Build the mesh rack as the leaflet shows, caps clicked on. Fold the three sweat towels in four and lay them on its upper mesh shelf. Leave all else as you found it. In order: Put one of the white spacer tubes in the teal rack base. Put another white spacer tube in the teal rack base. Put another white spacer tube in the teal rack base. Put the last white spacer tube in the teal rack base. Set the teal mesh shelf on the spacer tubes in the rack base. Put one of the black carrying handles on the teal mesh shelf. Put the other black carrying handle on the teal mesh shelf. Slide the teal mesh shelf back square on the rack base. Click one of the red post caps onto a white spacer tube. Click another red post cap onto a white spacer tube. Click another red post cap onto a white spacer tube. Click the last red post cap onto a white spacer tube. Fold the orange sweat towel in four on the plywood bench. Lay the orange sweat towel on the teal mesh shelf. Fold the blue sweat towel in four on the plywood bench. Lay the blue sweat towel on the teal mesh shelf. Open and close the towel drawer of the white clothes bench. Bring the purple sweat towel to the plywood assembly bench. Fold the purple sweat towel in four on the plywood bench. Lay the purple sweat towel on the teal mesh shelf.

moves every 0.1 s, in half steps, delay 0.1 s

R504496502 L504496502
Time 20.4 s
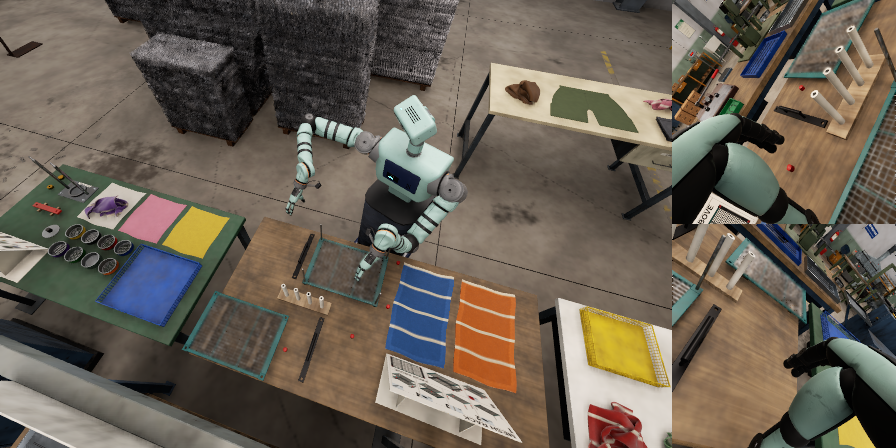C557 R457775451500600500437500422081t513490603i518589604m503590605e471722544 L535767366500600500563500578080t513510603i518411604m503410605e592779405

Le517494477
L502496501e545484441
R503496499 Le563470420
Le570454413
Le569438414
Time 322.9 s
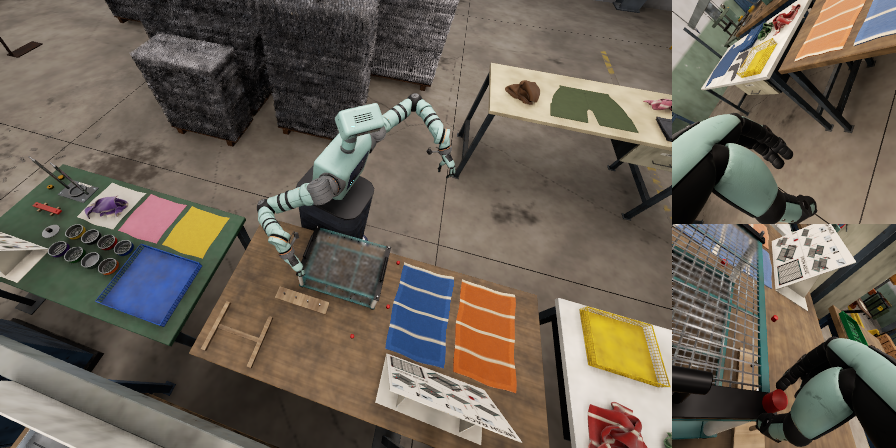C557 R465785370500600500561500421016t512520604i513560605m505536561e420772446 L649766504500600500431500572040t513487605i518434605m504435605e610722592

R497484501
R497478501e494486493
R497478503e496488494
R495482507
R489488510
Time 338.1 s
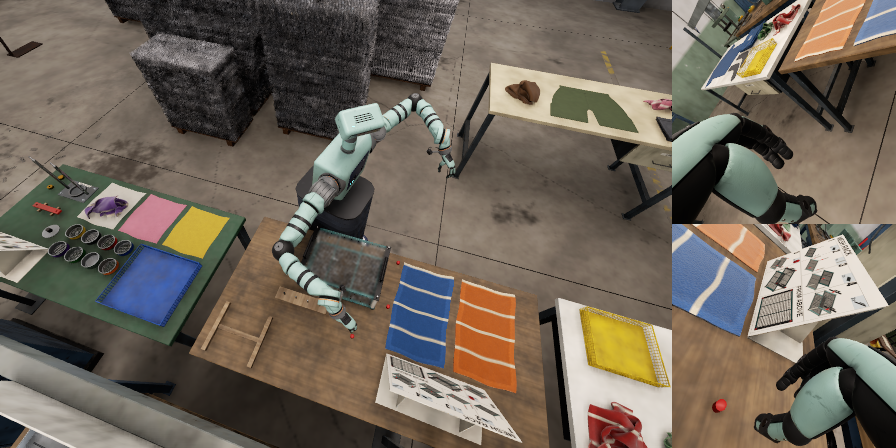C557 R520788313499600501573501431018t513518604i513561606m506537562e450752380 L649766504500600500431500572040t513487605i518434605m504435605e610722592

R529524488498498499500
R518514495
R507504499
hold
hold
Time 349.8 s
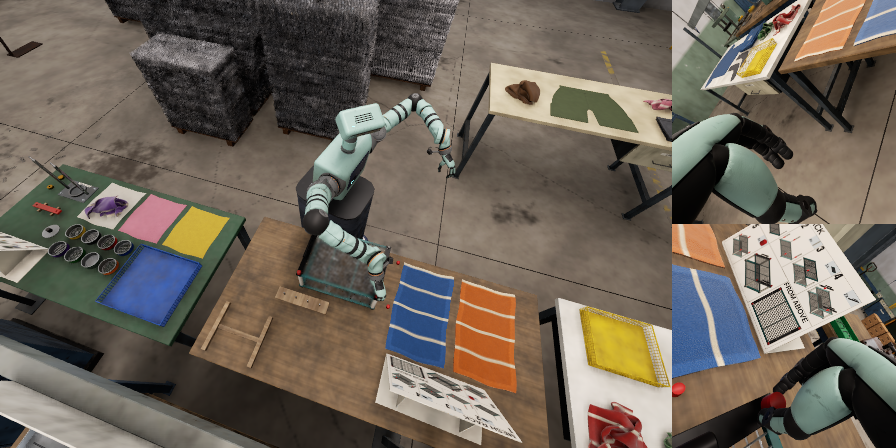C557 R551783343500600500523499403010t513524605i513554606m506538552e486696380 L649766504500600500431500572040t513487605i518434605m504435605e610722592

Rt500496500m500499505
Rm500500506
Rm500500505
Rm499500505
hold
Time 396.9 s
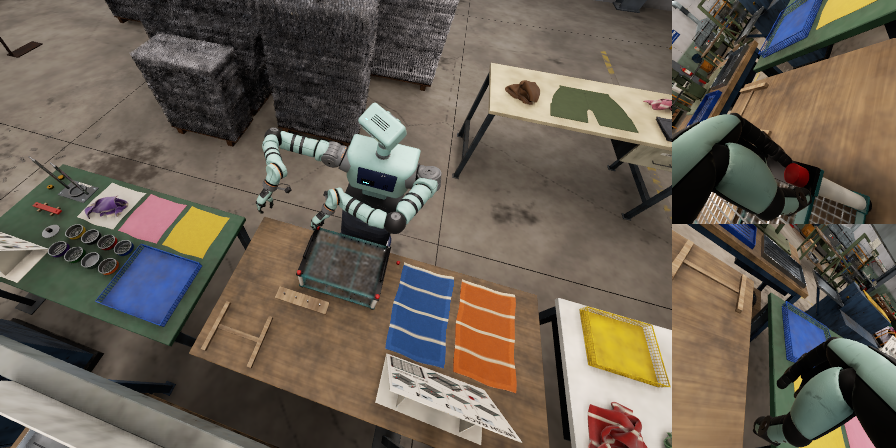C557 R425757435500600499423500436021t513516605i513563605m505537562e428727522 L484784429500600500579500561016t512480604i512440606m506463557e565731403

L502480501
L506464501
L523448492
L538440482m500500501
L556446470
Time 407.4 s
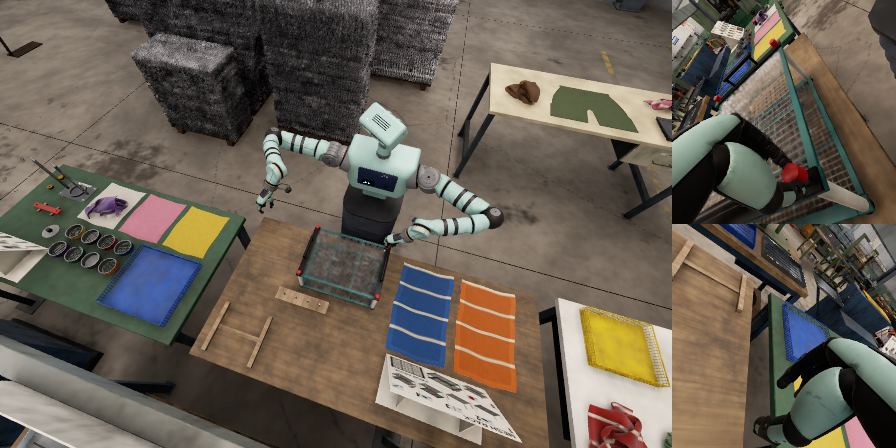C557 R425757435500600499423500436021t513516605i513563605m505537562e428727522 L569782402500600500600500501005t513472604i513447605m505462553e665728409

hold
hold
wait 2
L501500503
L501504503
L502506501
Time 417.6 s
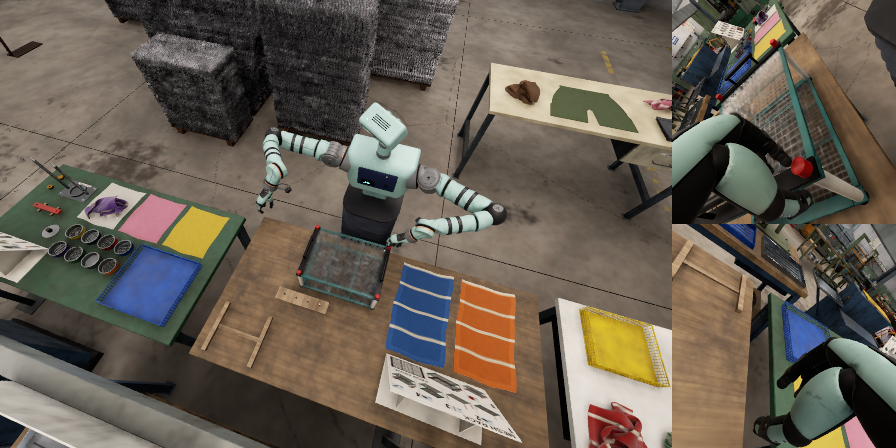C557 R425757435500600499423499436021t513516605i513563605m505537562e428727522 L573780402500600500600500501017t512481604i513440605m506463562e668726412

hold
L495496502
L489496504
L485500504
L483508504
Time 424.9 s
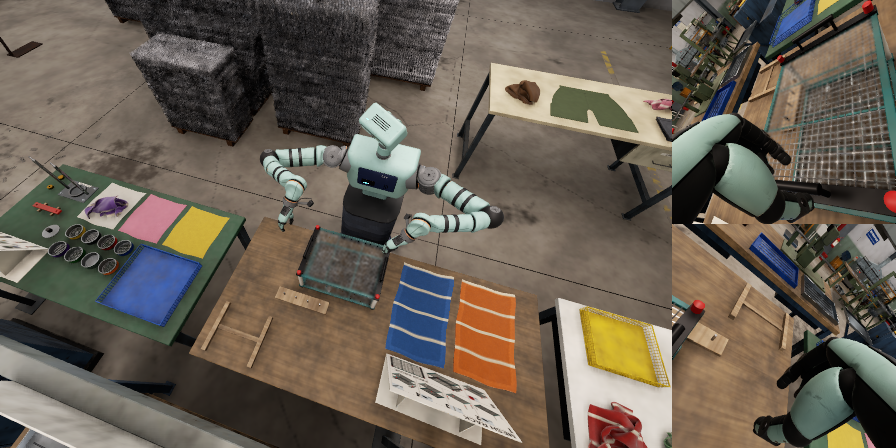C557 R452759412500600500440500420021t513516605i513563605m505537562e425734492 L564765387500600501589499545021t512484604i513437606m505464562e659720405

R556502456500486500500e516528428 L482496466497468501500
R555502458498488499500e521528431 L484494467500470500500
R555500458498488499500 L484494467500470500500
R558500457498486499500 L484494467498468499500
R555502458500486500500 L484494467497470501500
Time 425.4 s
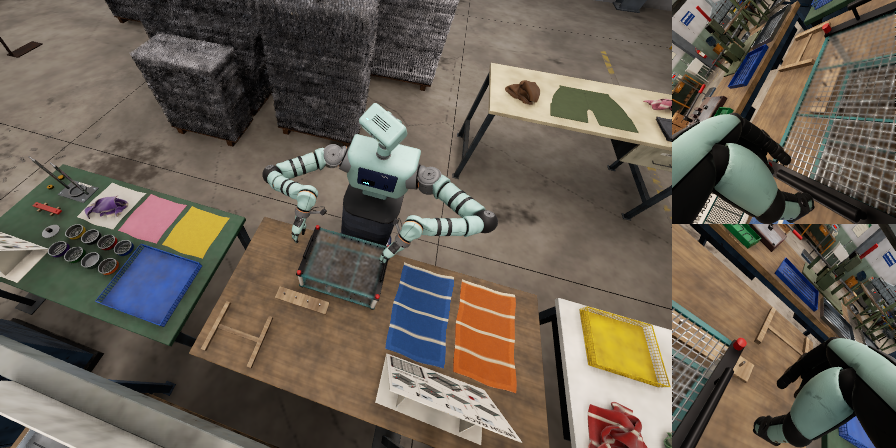C557 R467760399500600500450500413021t513516605i513563605m505537562e430740473 L559765377500600501572499569021t512484604i513437606m505464562e651720399

R555500458500486500500 L484494467499470502500
R556500456498486499500 L484494467500470500500
R556502456498488499500e539524445 L484496467498470499500
R555502458498488499500 L482494466498468499500
R552500459498486499500 L484494467498470499500
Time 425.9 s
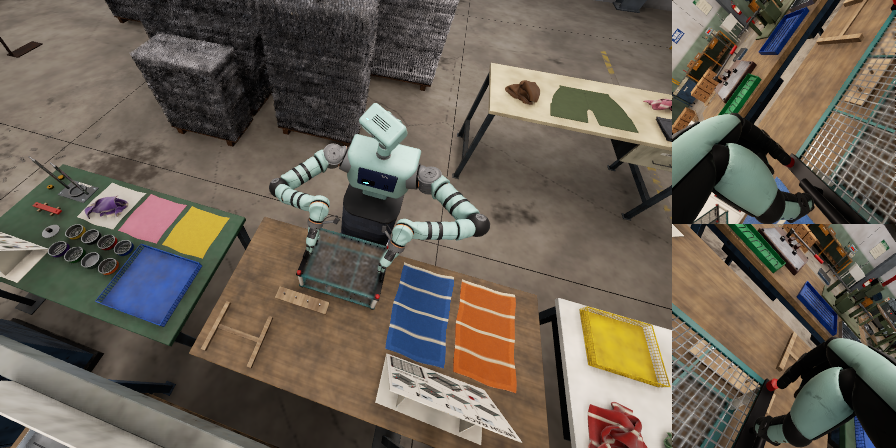C557 R483761386500600500462500408021t513516605i513563605m505537562e439744457 L554764366500600500549500587021t512484604i513437606m505464562e642719395

R545500465498488499500 L488494473500476500500
R537500475500492500500 L489494480499480502500
R526498485500494500500 L492496488497486501500
R517498492498496499500 L496496494498492499500
R508496497498498499500 L498496499
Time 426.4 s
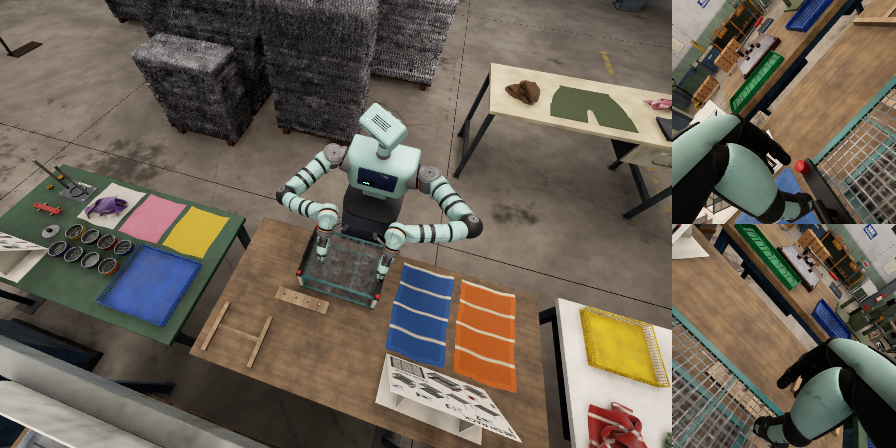C557 R493762378500600501470500405021t513516605i513563605m505537562e448745447 L551764360500600500531500595021t512484604i513437606m505464562e633717392

R502496501
hold
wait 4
R498498504 L499496502
hold
L501496503
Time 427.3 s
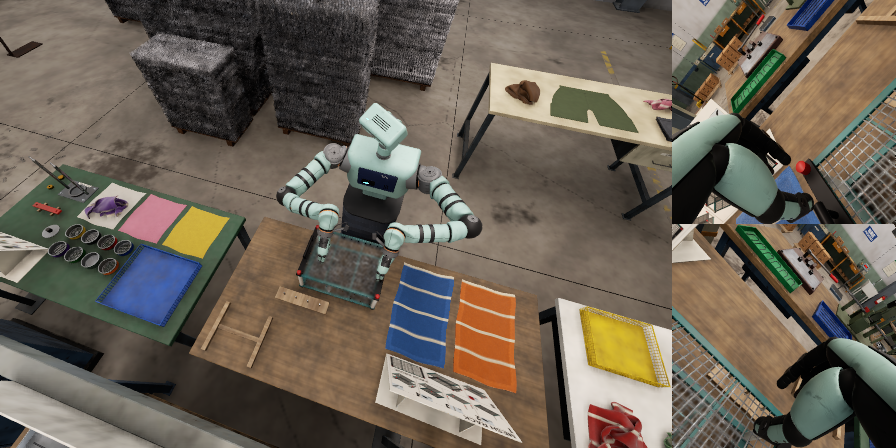C557 R493762377500600500470500405021t513516605i513563605m505537562e448746447 L550763360500600500530500595021t512484604i513437606m505464562e632717392

hold
R501496503
Lt501501500i500498500m500500501
Lt500507501i501491501m500499511
Lt500517501i501482500m499486531
Lt500523499i504479499m498466540
Lt501520498i505484498m499453530
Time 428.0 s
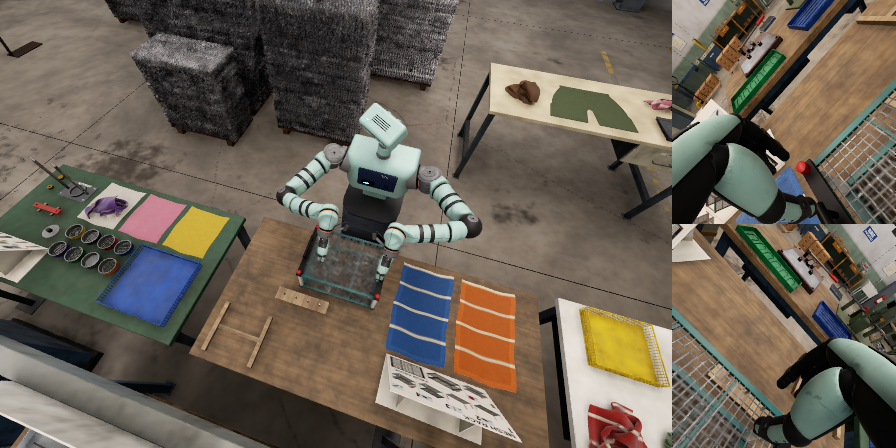C557 R493762377500600500470500405021t513516605i513563605m505537562e448746447 L551763360500600500530500595032t512491605i513428607m505463575e632717392

Li504490498m500460514
Lm500476502
Lm500489499
hold
Rt500499500i500502500m500500501
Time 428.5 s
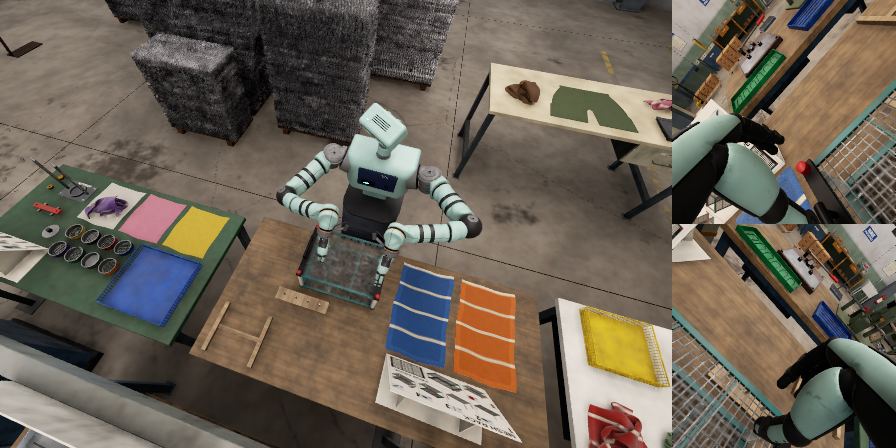C557 R493762377500600500470500405021t513516605i513563605m505537562e448746447 L551763360500600500530500595080t513510603i518411604m504412606e632717392

Rt500493501i500509501m499501511
Rt500483501i502518501m499511529
Rt500477499i504522499m498536539
Rt500480498i503514499m499546531
Ri503509498m499539514
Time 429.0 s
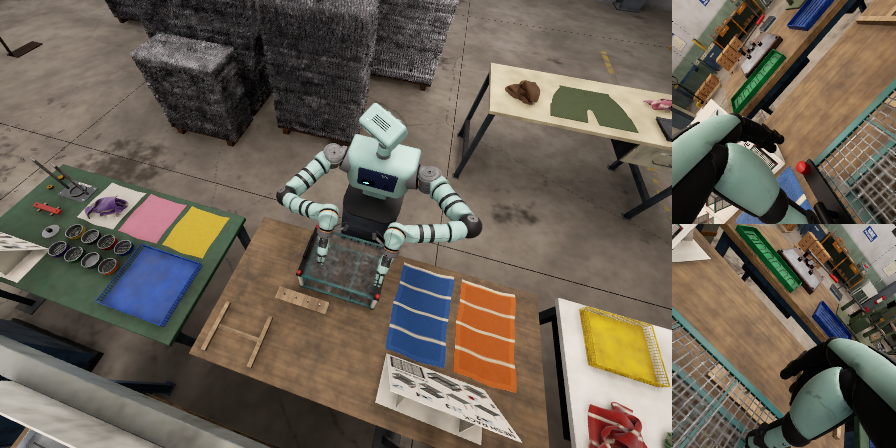C557 R493762377500600500470500405049t513502606i515580606m504546591e448746447 L551763360500600500530500595080t513510603i518411604m504410605e632717392

Rm500524502
hold
hold
Rm500502500
hold
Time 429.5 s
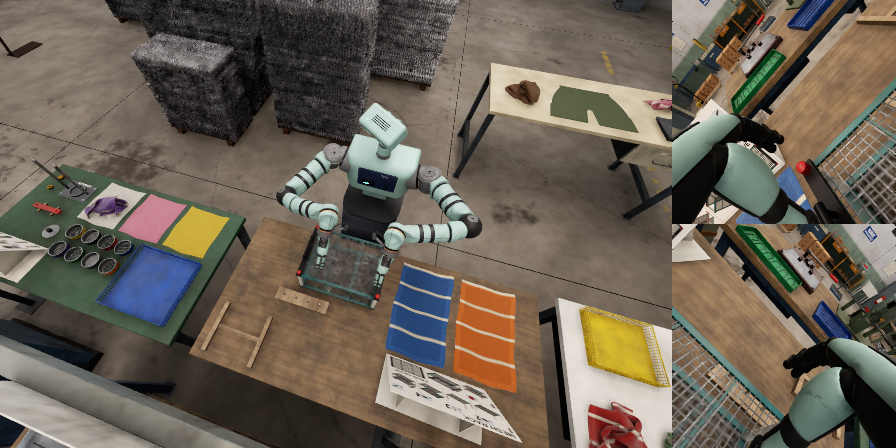C557 R493762377500600500470500405081t512490603i518588605m503589605e448746447 L551763360500600500530500595080t513510603i518411604m504410605e632717392

B500503500
B500509500
B500516500
B500522500
B500529500
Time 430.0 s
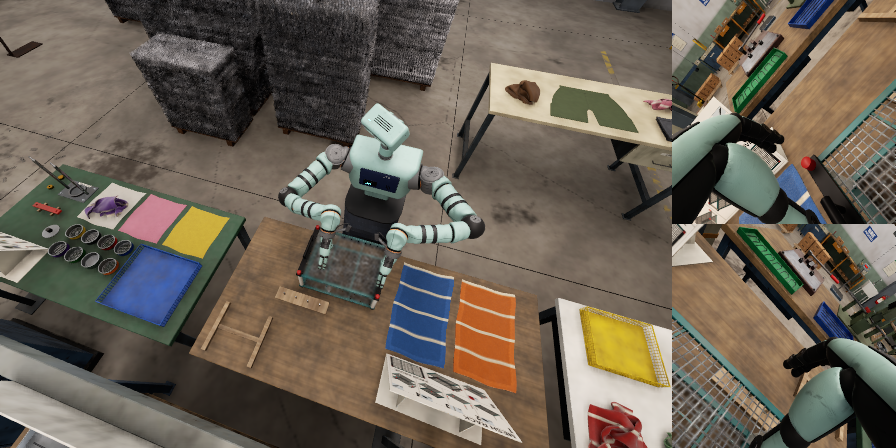C557 R497762376500600500470500405081t512490603i518588605m503590605e452746445 L554763358501600500530500595080t513510603i518411604m504410605e636717390

B500535500
B500540501
B500546501
B500551500
B500555500
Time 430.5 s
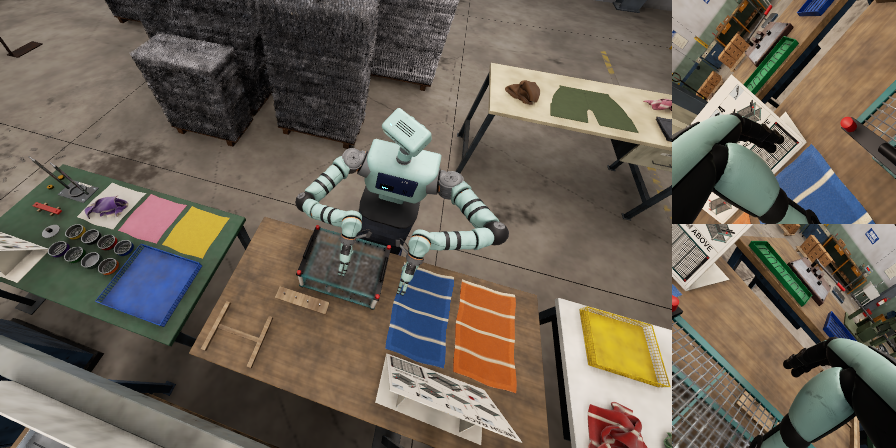C557 R518762369500600500470500404081t512490603i518588605m503590605e471746439 L576763351500600500530500595080t513510603i518411604m504410605e656717384

B500560501
B500563501
B500566500
B500568500
B500569501
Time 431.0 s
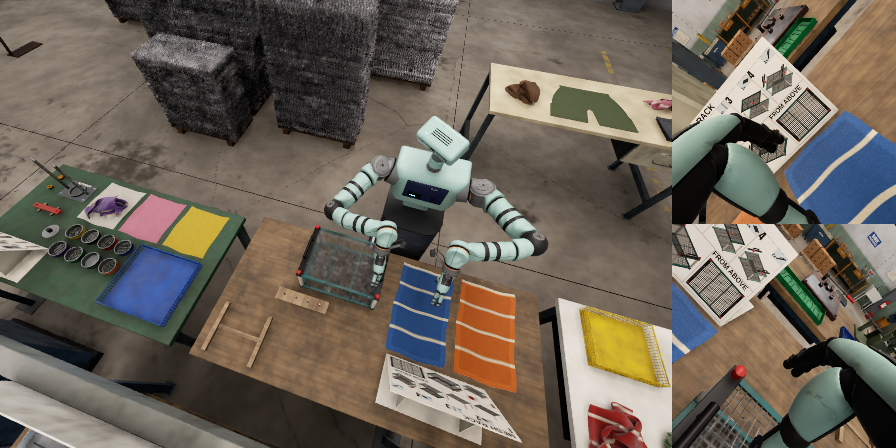C557 R552762358500600500471500404081t512490603i518588605m503590605e503746428 L609763340500600500530500595080t513510603i518411604m504410605e688717374

B500570501
B500571501
B499570500
B499569500
B500568501
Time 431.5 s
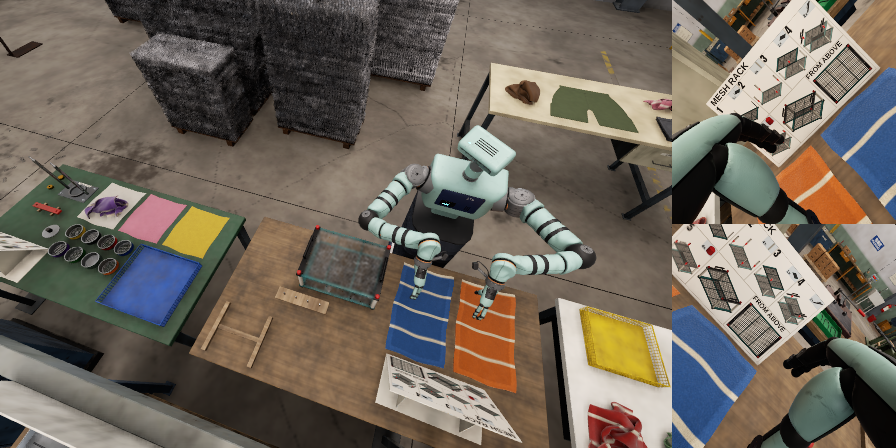C557 R590762346500600500471500404081t512490603i518588605m503590605e541746416 L647763328500600500530500595080t513510603i518411604m504410605e725717362

B500566501
L499498502500498500500 B500562500
B500559500
B500555501
B500551501
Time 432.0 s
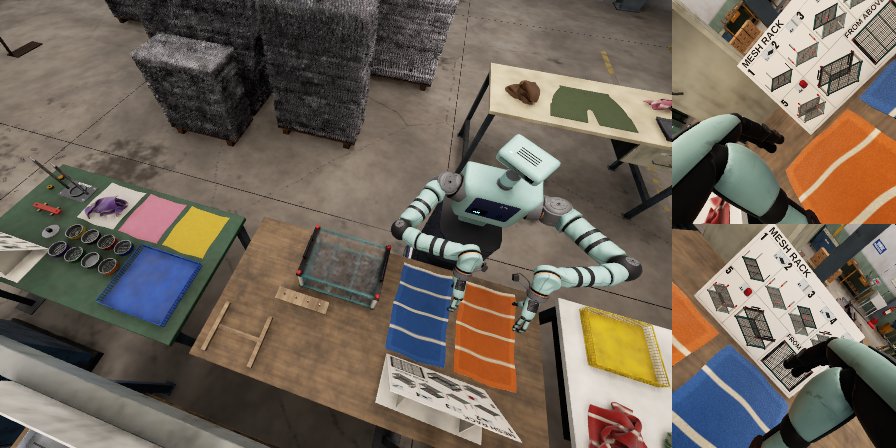C557 R624762335500600500471500404081t512490603i518588605m503590605e575746405 L681763317500600500529500596080t513510603i518411604m504410605e760717351

B500546500
L497496503 B500540500
B500534500
B500528500
B500522500
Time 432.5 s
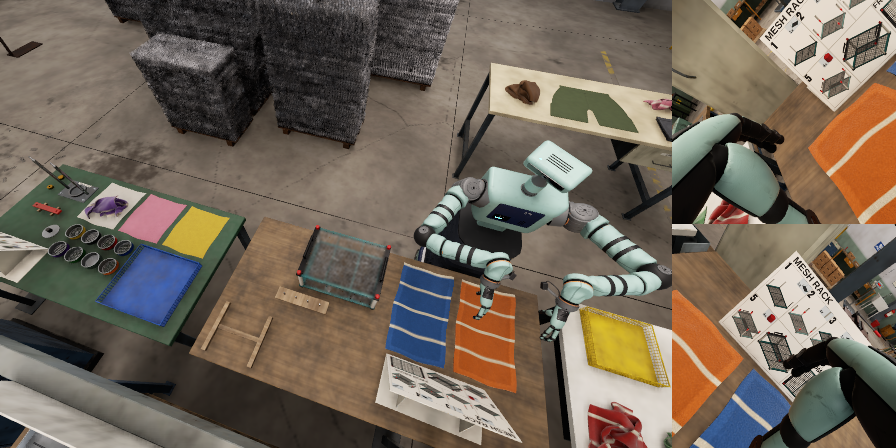C557 R646762328500600500471500404081t512490603i518588605m503590605e598746397 L703763310500600500529500596080t513510603i518411604m504410605e783717343

B500515500
B500508500
hold
hold
hold
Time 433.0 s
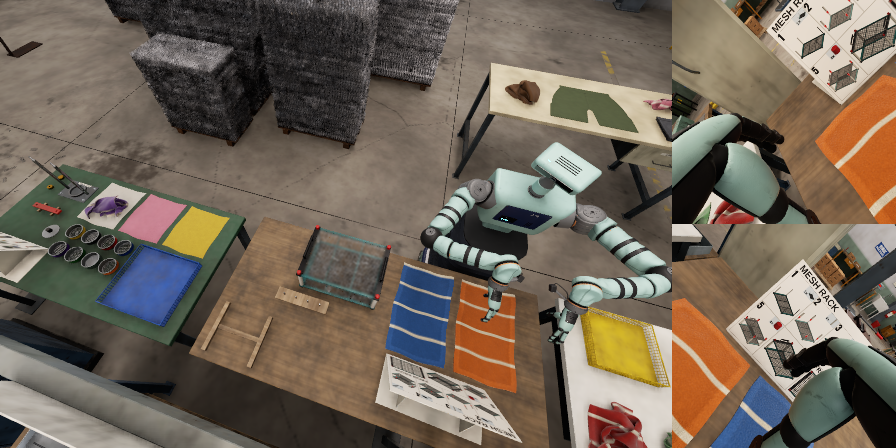C557 R651762326500600500471500404081t512490603i518588605m503590605e605746395 L709763309500600500529500596080t513510603i518411604m504410605e790717341

hold
hold
hold
R502506501e494494499 L502506501e497512497
R499522502e485490500 L499522502e497530492
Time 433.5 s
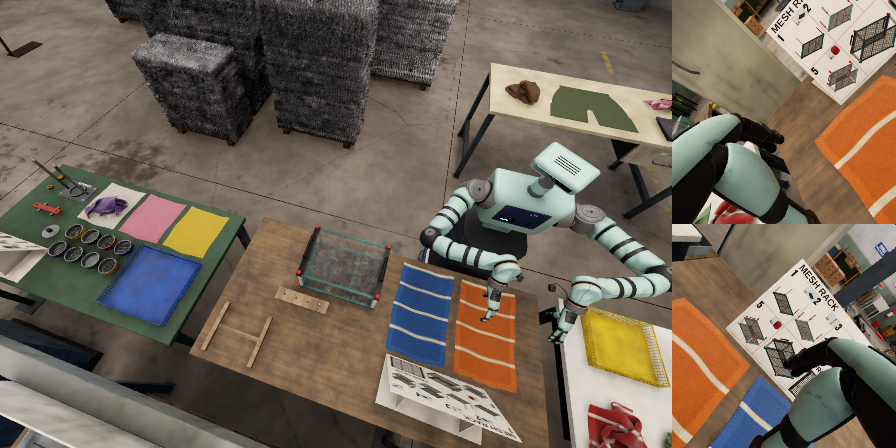C557 R651762326500600500471500404081t512490603i518588605m503590605e605746395 L708763309500600500529500596080t513510603i518411604m504410605e790717341

R497538501e482500497 L497538501e497546488
R498548499503500499500e483510495 L498548499503500499500e498554484
R500552500e485516494 L501552498e498556484
R502540501e488516493 L502542501e499546487
R501530503e489516491 L500532504e499540487
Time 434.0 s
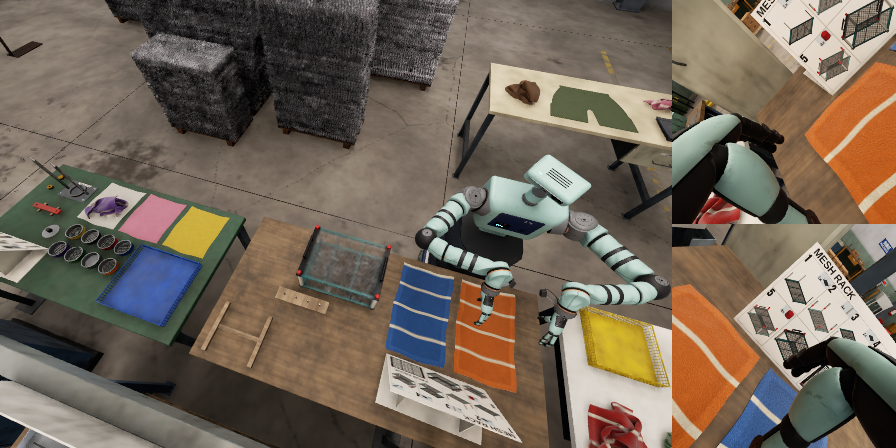C557 R650776325500600501471501404081t512490603i518588605m503590605e601747394 L708777308501600501529498596080t513510603i518411604m504410605e790729338

R500530504e489520491 L500530504e499544487
R500532504e489518491 L500530504e499544487
R501526503e491512492 L501528503e499538487
R502516505497500501500e491506492 L502518505497500501500e500532489
R502500505e494492498 L502500505e501516492
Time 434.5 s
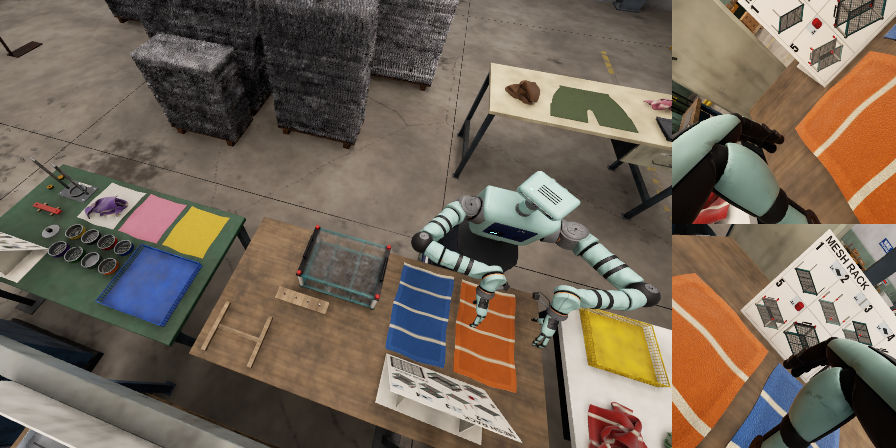C557 R650785326500600501471501404081t512490603i518588605m503590605e597751392 L708786308500600501529499596080t513510603i518411604m504410605e790740335

R502492505
L500490504
hold
hold
R498508488t500507501i500497501m500497500 L496508489t500498501i500503501m500503500
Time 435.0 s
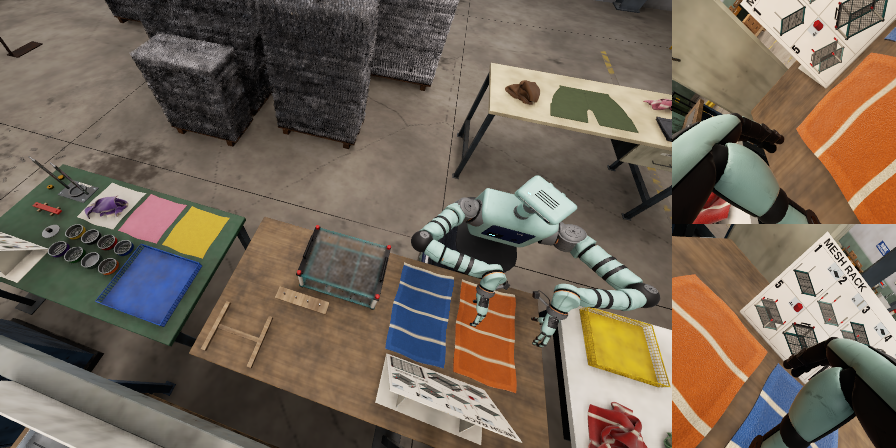C557 R651784326500600500471500404081t512490603i518588605m503590605e597749392 L708785309500600500529500596080t513510603i518411604m504410605e790741334

R495516476t500513501i500492501m500492500 L492516477t499492501i500508501m500509500
R494526463t500515501i500488501m500488500 L487526464t499489501i500511501m500513500
R493532451t500512500i500489500m500488500 L484532452t500488501i500512500m500513500
R491538444t500505500i500491499m500488500 L482536446i500511500m500511500
R489540441t500504500i500497500m500495500 L481538442t500494500i500505500m500505500
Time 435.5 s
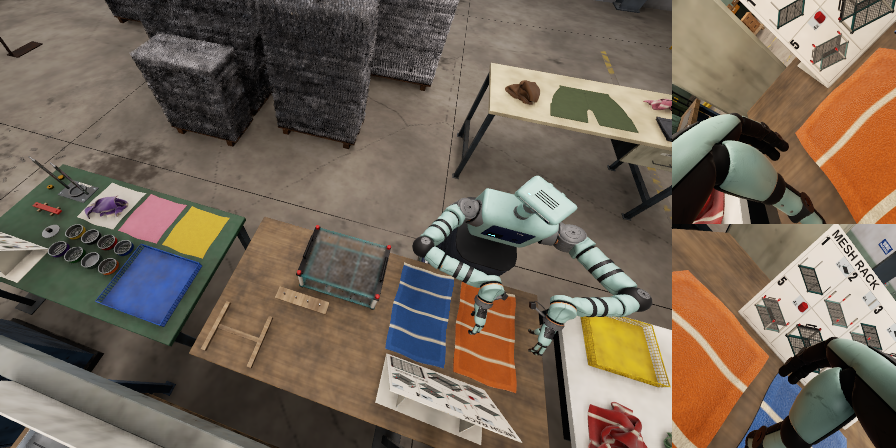C557 R649791316500600500471500404058t513506605i518575606m504577605e599754389 L705792299500600500529500596063t513500605i518424605m504424605e787746332

R489540441t500502500i500497500m500496500 L481538442498502499500i500504500m500504500
R490540441t500506500m500500499 L480538441t500498498
R490540441498500499500t500501500i500499500m500498500 L480538441t500504500i500503500m500502500
R489540439t500499500i500499500 L481538442t500497500i500505500m500503500
R489542441t500498500 L481538444t500500499i500501500m499500500
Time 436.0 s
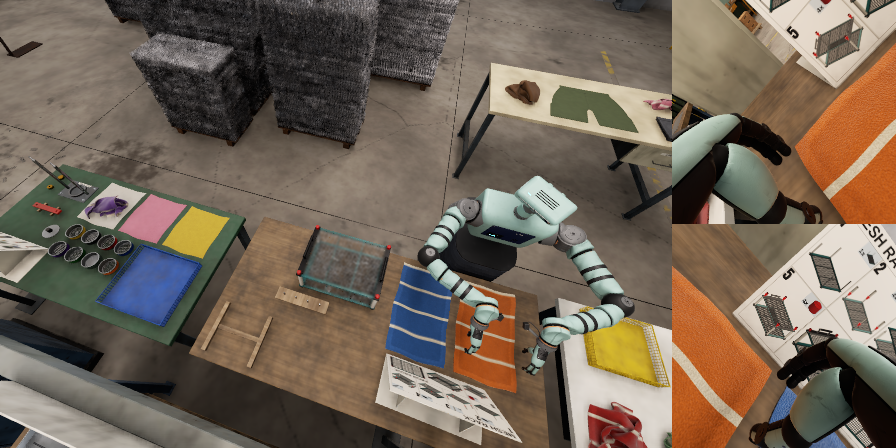C557 R646803299500600501471501404049t513510605i518571606m504571605e606763382 L699803282501600500529499596053t513496605i518430605m504430605e778755329

R490544443 L481542444t500493500i500502500m500501500
R491550450 L484550452t500500499i500497500m500499500
R491554459 L487554460t500499500
R493552471498502499500 L490550472m500499500
R495542481 L493542482
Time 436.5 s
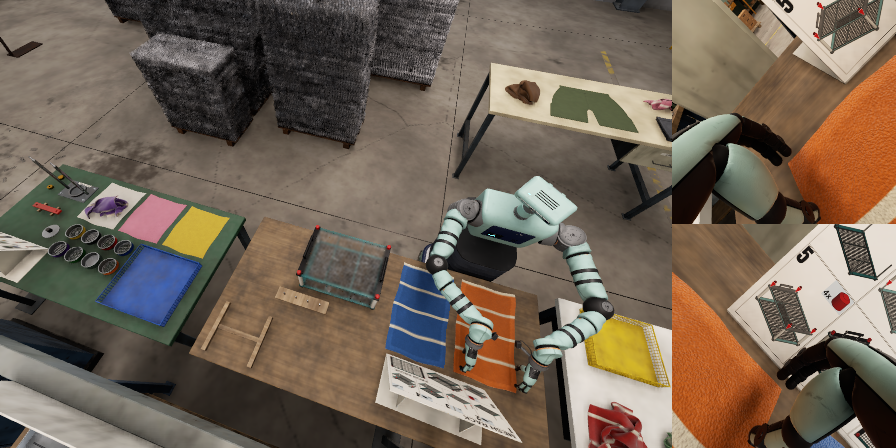C557 R643818285500600501471501404050t513508605i518571606m504570605e617771375 L694817268501600501529499596050t513492604i518430605m503430605e767765328

R498530490 L496530489
R497518497 L500518496
R500506500
L501500503
hold
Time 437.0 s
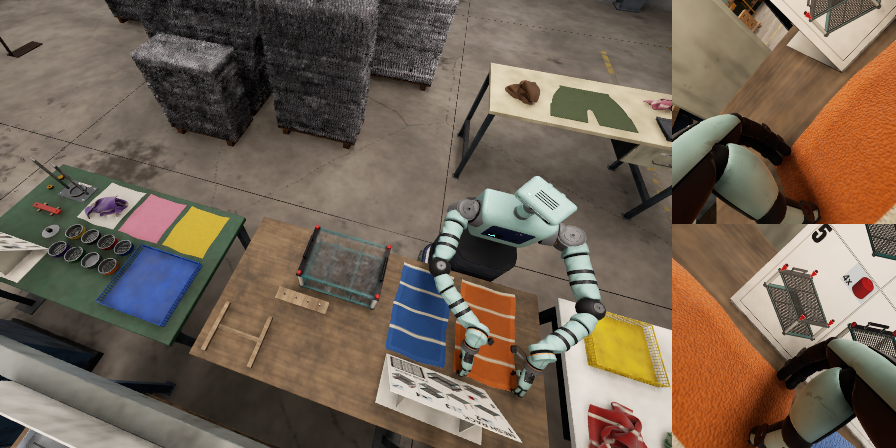C557 R642824282501600500470501405050t513508605i518571606m504570605e621775374 L694824265501600500529500596050t513492604i518429605m503430605e763770329

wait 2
R500498504 L501498503
R500500504 L501500503
R501500503 L500500504
R501500503 L500500504
L501500503
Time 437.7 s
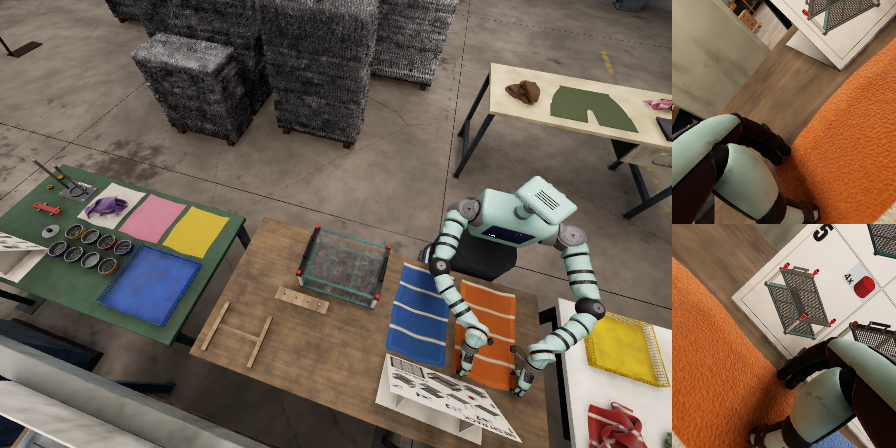C557 R642825282501600500470500405050t513508605i518571606m504570605e621775374 L694825266501600500529500596050t513492604i518429605m503430605e763770329

L501500503
R501500503 L501500503
L499500502
hold
L501502503
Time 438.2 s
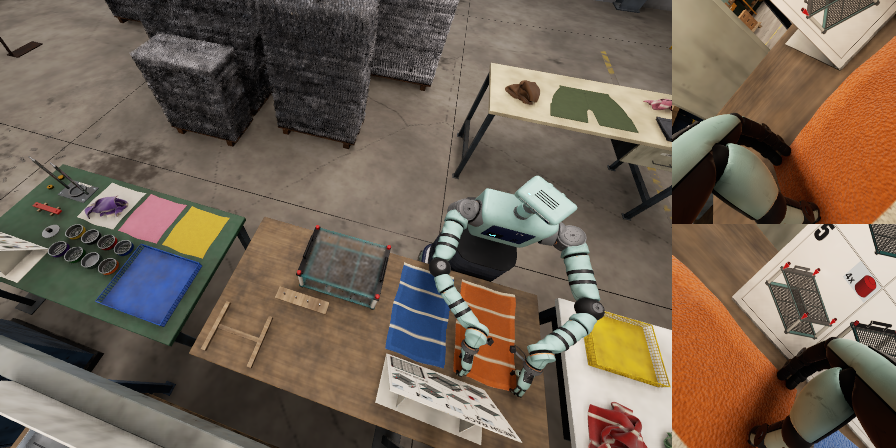C557 R642825282501600500470500405050t513508605i518571606m504570605e621775374 L694825265501600500529500596050t513492604i518429605m503430605e763770329

R499500502m500501500
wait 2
Rt500502500i500498500m500498500 Lt500497500i500503500m500502500
Rt500505500i500495500m500495500 Lt500495500i500505500m500505500
R501500503
Rt500505500i500495500m500495500 Lt500495500i500505500m500505500
Rt500504500i500495500m500495500 Lt500495500i500505500m500505500
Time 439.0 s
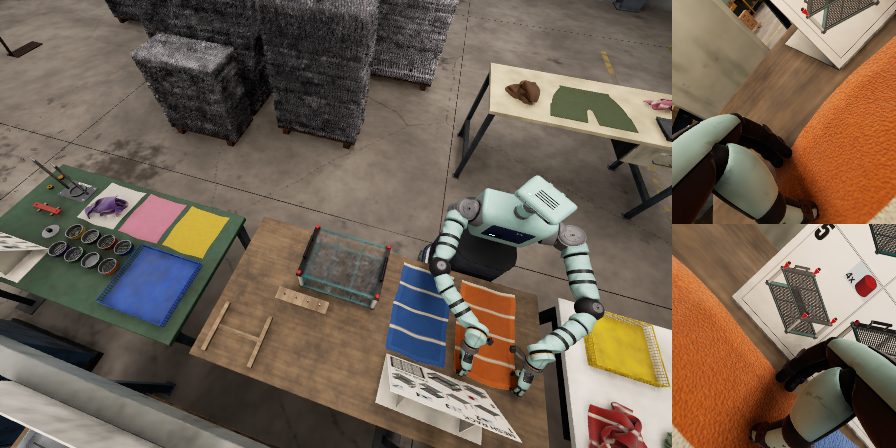C557 R642825282501600500470500405043t513511605i518567606m504567605e621776374 L694825265500600500529500596044t513490604i518433605m503433605e763771329

Rt500504500i500495500m500495500 Li500505500
R499502502t500504500i500494500m500495500 Lt500495500i500505500m500504500
Rt500504500i500494500m500496500 Li500505500m500504500
R501500503t500505500i500494500m500496501 Lt500495500i500505500m500504500
Rt500505500i500494500m500496501 Lt500495500i500506500m500504500
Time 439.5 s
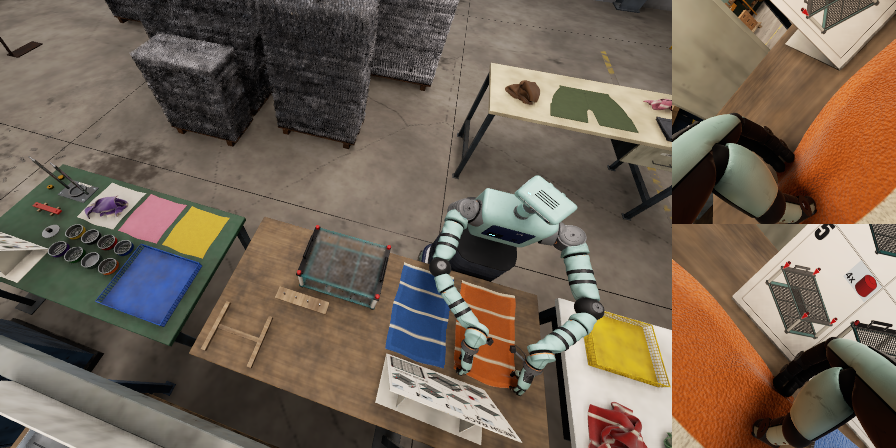C557 R642825282501600500470500405033t513515605i518560606m504560605e621776374 L694825266500600500529500596035t513487605i518439605m503440605e762771329

Rt500505500i500493500m500495500 Lt500495500i500506500m500504501
R499502502t500506500i500493500m500494500 Lt500495500i500506500m500504501
Rt500506500i500493500m500495500 Lt500494500i500506500m500505500
Rt500506499i500492499m500495500 Lt500494500i500506500m500506500
Rt500507499i500492499m500495500 Lt500494500i500507500m500505500
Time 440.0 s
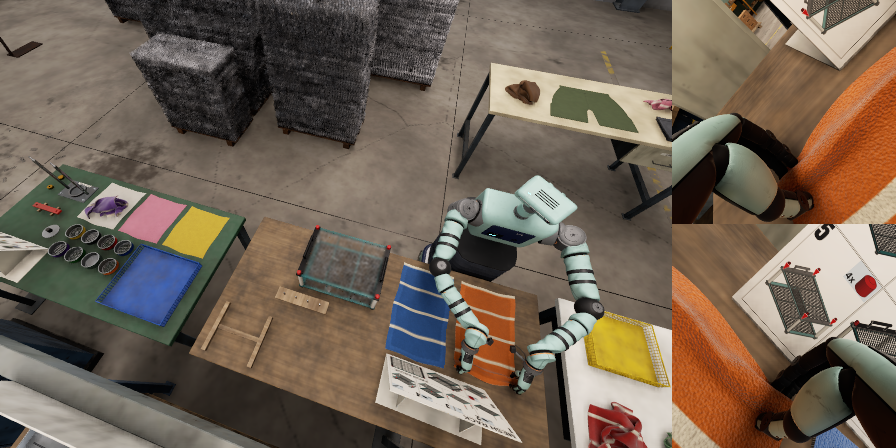C557 R642825282501600500470500405019t513520605i518551606m504552605e621776374 L694825266500600500529500596023t512482605i518446606m504446605e762771329

Ri500493500m500495500 Lt500493500i500507500m500505500
Rt500505500i500494500m500495500 Lt500493500i500507500m500505500
Rt500506500i500493498m500495500 Lt500493499i500508499m500505500
Rt500501500i500492498m500495500 Lt500492499i500508498m500505500
Ri500497499m500495500 Lt500496499i500508497m500506499
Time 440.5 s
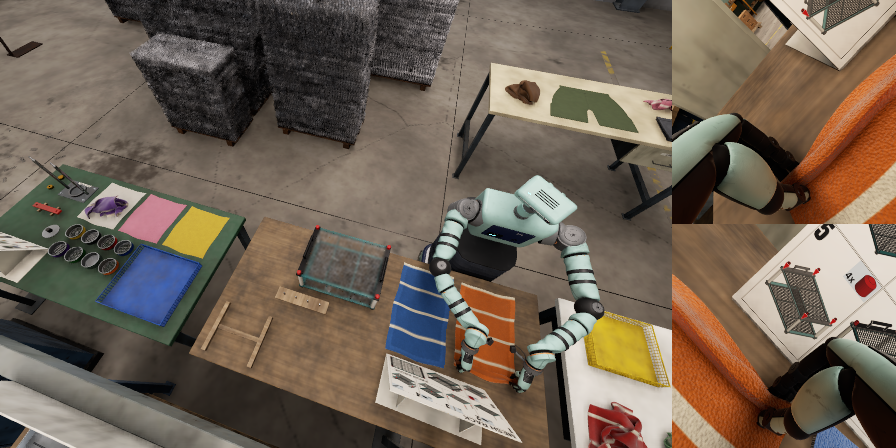C557 R642825282501600500470500405009t513523605i518544606m504545605e621776374 L694825266500600500529500596010t513476605i518454606m504453606e762771329

Rm500495500 Lt500497499i500503499m500506499
Rm500495500 Lm500506499
Rt500507499m500500499 L501502503i499500500m500502499
Rt501515497i499493498m500498498 Lt501489498i499505498m500503498
Rt502522494i498488495m500496497 Lt501481495i499510496m501505497
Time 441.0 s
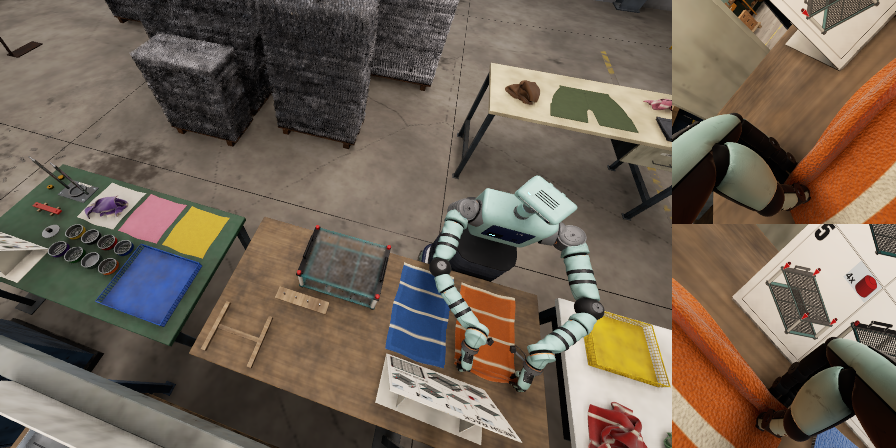C557 R642825282501600500470500405009t512521605i518543606m504542605e621776374 L694825265500600500529500596007t513476605i518457606m503456606e762771329

Rt503526491i498485493m500493497 Lt502476492i498514494m501508496
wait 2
Lt500477491i495512494m500508496
Ri499487494 Li495512494
Rt503523492
R499502502m501493497 Li496514493m500508496
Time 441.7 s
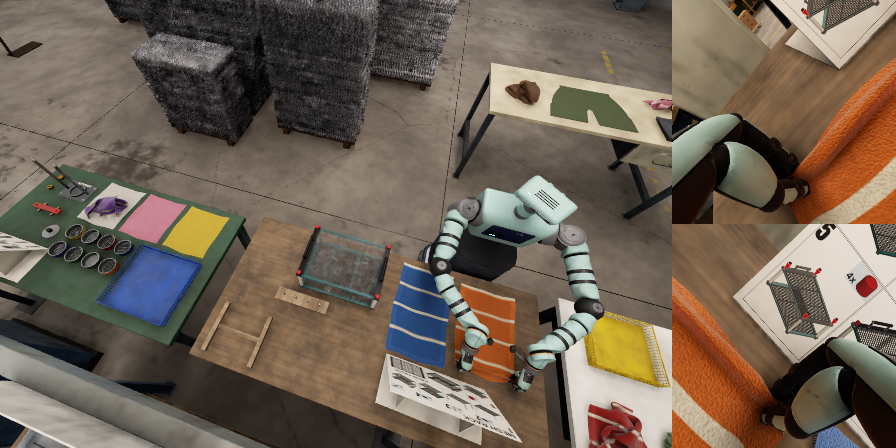C557 R642825282501600500470500405003t512526605i517540605m503541605e621776374 L694825266500600500529500596001t515473605i520459605m504458605e762771329

hold
Ri499486493m501492496
L502504501
R499504502 Lm501508496
hold
R499502502t502524491
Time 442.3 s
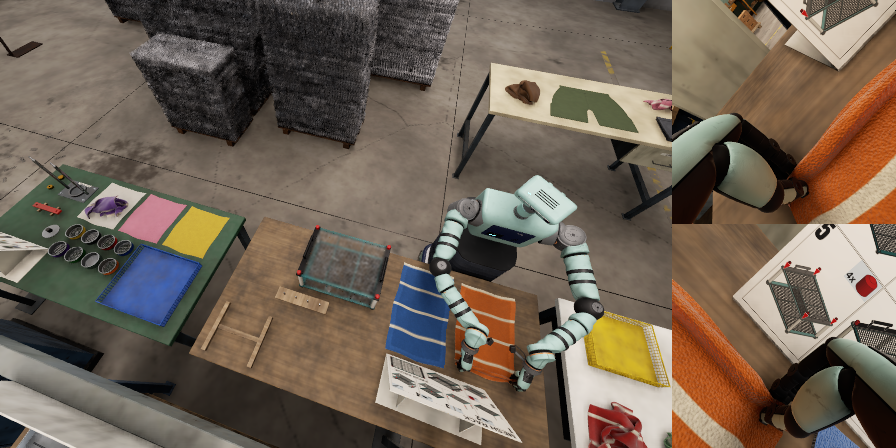C557 R642825282500600500470500405002t513526605i519540605m505542605e621776374 L693825266500600500529500596001t514473605i518459605m504458605e762771329

hold
hold
hold
L502502501
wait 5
L502504501
hold
hold
R500494504 L504494502
R501484507 L505484504
R502470512499500502500 L506470511
R503456519m499491496 L509458519499502502500
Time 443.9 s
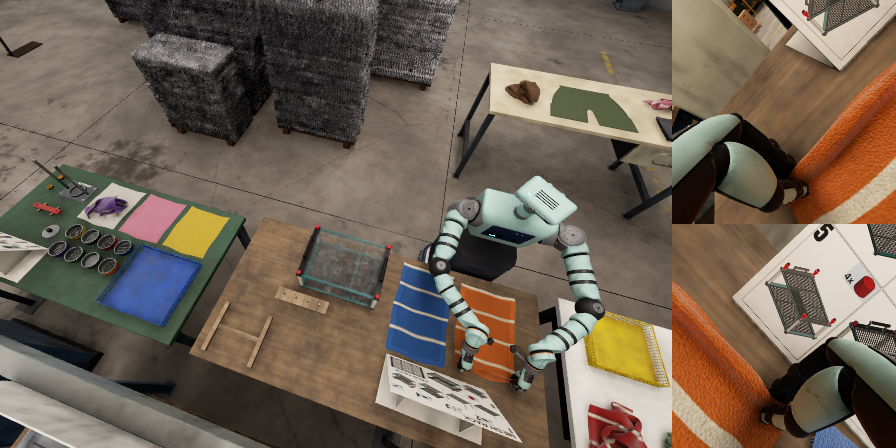C557 R642824282501600501470501405002t513526605i519540605m505542605e620775374 L694824266500600500529500596001t514473605i518459605m504458606e763770329

R508454527497498501500 L510454528
R509456534495500502500 L512456533497500501500
R508460536495500502500t502524491 L514458534495500502500
R510462537496500500500 L513460536495500502500
R510464537496500500500 L513462536495500502500
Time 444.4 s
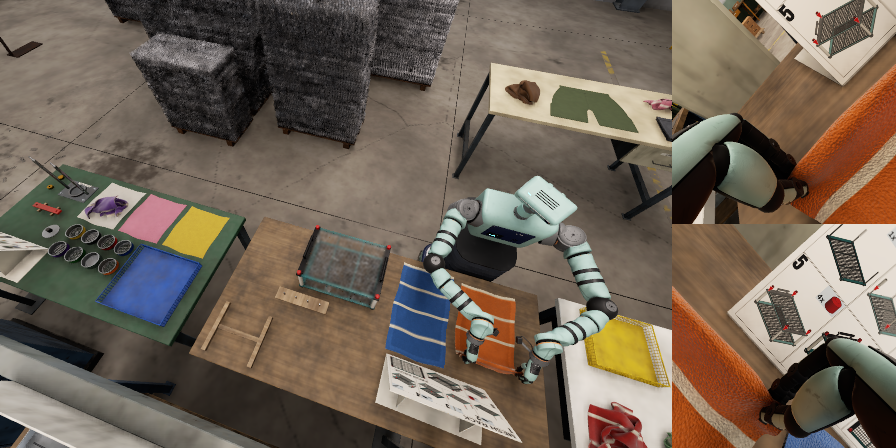C557 R644813289498600497471496404002t513526605i519540605m507541606e613771378 L696813273499600497530503595001t514472605i518459605m504458606e772765328

R510464537495500502500 L512462538495500502500
R509462539495500502500 L512462538496500500500
R509462539495500502500 L513462536496500500500
R510462537496500500500 L513462536495500502500
R510462537496500500500 L513462536495500502500
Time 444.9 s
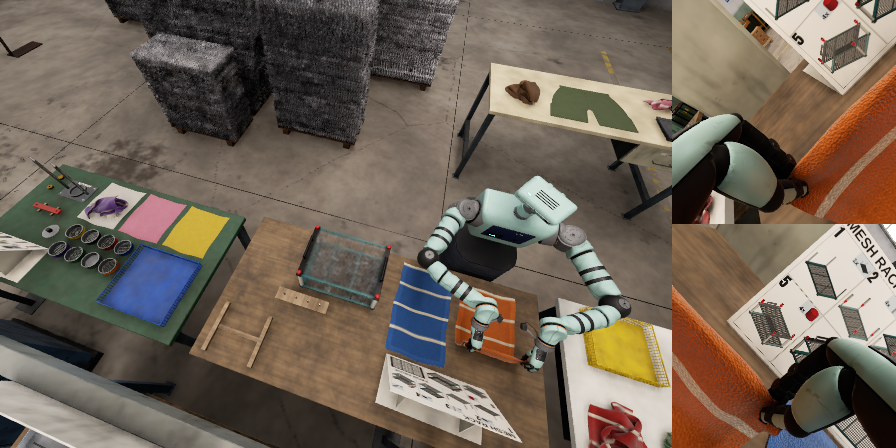C557 R647803298497600491471490405002t513526605i519540605m507541606e606768382 L699803282497600492530509595001t514472605i518459605m504458606e780759329

R510468533495500502500 L512466533496500500500
R508474527 L509472525e512480503
R503480519e494486504 L505480518497500501500
R502486512498500499500e497488503 L504486511
R501492507 L504492506
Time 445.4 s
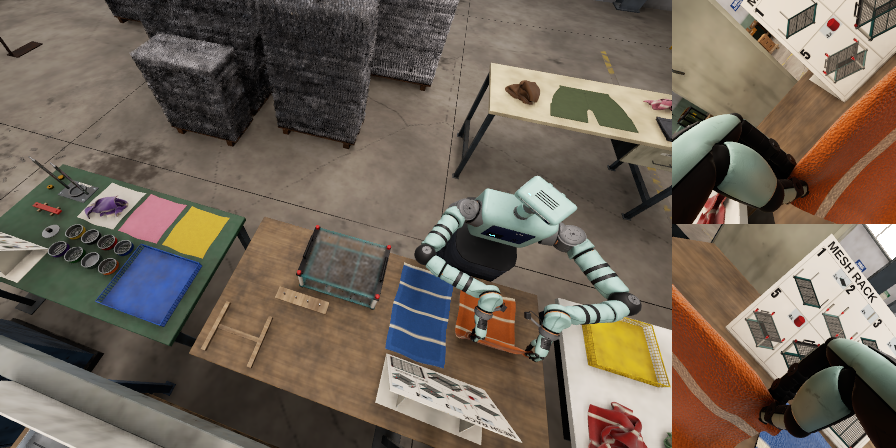C557 R649796306496599487471487405002t513526605i519540605m507541606e603763384 L701796289495599487530514594001t514472605i518459605m504458606e785754330

hold
hold
hold
R502496510 L504498511
R507496520502500501500 L507496520501500498500
R511494531 L511494531
